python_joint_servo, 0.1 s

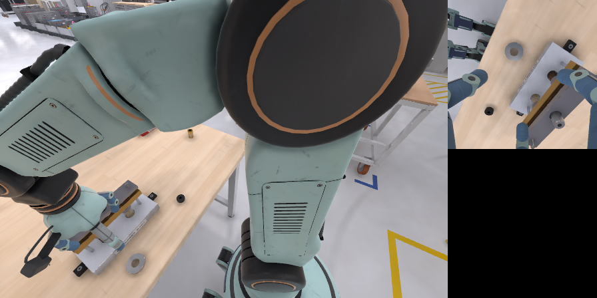R joints -20 -8 116 -4 61 28, 324 111 1052, 2 1 -100, 99 -11 2, 96, tips 0 -56 146, 49 28 147, -49 28 146. Torso joints 216. Base. Head -66 45. Camera 7 135 1467, 29 -65 -70, -92 -40 0
arm.servo_j([-0.343, -0.138, 2.033, -0.069, 1.057, 0.482])
arm.gripper.move(0.096)
arm.move_thumb(0.000, -0.056, 0.146)
arm.move_index(0.049, 0.028, 0.147)
arm.move_middle(-0.049, 0.028, 0.146)
torso.move(0.216)
base.move(0.000, 0.000, 0.000)
head.move(-1.156, 0.777)

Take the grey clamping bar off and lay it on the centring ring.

arm.servo_j([-0.247, -0.055, 1.885, -0.053, 1.114, 0.378])
arm.move_index(0.049, 0.028, 0.146)
